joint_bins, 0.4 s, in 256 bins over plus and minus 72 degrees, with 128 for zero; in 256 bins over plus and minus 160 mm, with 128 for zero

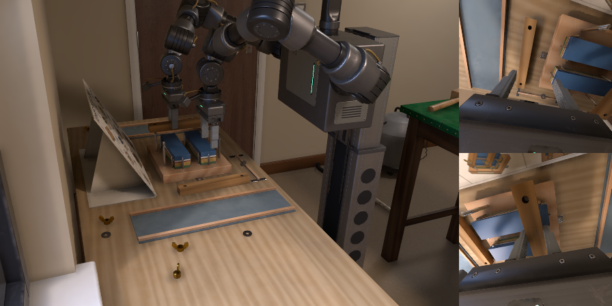R joints 113 13 -115 93 -69 21 -14, 547 -120 127, 0 0 -100, 5 -100 0, 31. L joints 124 10 -122 110 -55 23 11, 481 98 150, 0 -1 -100, 7 -100 1, 74. Torso joints 718. Base. Camera 817 1257 661, -30 -86 -42, -95 32 2

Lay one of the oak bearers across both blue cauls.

126 128 128 128 129 126 128 1 128 128 128 128 128 128 128 172 128 128 128 128
